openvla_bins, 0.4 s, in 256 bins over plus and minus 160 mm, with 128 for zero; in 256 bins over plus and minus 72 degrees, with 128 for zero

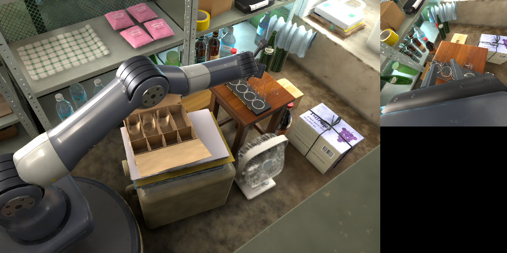R 218 -213 1068, 28 -16 95, 91 35 -21, 36. Base. Camera 1298, 5 -60 -80

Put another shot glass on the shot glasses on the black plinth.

130 127 130 128 128 128 77 128 128 128
